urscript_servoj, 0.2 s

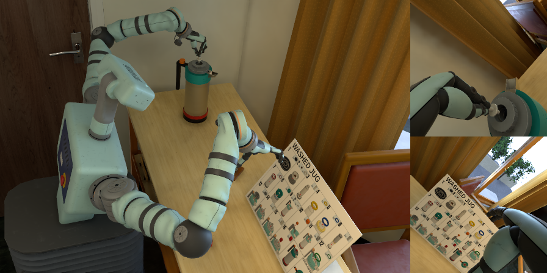R joints 116 91 -51 107 136 -120 87, 491 -287 397, 0 0 -100, 100 0 0, 81, tips 12 -32 89, 18 110 90, 3 110 91. L joints 96 104 -54 102 113 -86 50, 550 420 328, 12 10 -99, -99 1 -12, 0, tips 11 -37 105, 19 -40 105, 6 -48 106. Torso joints 137. Base. Camera 14 -1063 1290, 28 69 -67, 95 -31 7
servoj([2.0179, 1.5824, -0.8963, 1.8695, 2.3686, -2.1018, 1.5188]) # right
rq_move(0) # right
set_thumb([0.012, -0.032, 0.089]) # right
set_index([0.018, 0.110, 0.090]) # right
set_middle([0.003, 0.110, 0.091]) # right
servoj([1.6837, 1.8125, -0.9412, 1.7748, 1.9752, -1.5068, 0.8692]) # left
rq_move(255) # left
set_thumb([0.011, -0.037, 0.105]) # left
set_index([0.019, -0.040, 0.105]) # left
set_middle([0.006, -0.048, 0.106]) # left
set_torso([0.137])
set_base([0.000, 0.000, 0.0000])

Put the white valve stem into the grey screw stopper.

set_index([0.018, 0.110, 0.089]) # right
servoj([1.6794, 1.8151, -0.9427, 1.7784, 1.9725, -1.4991, 0.8681]) # left
set_thumb([0.013, -0.042, 0.103]) # left
set_index([0.019, -0.041, 0.105]) # left
set_middle([0.005, -0.043, 0.105]) # left
set_base([0.000, 0.000, -0.0002])
